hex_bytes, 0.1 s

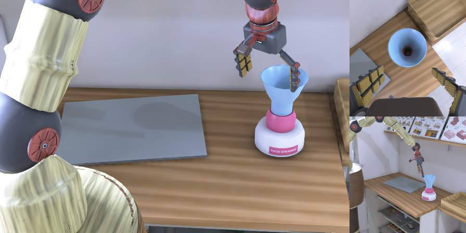R 209 762 1218, 15 97 18, 76 1 -65, 132. Base. Camera 1013, -3 58 82, 100 5 0

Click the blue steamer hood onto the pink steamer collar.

7AC7FE795800800800000800800800
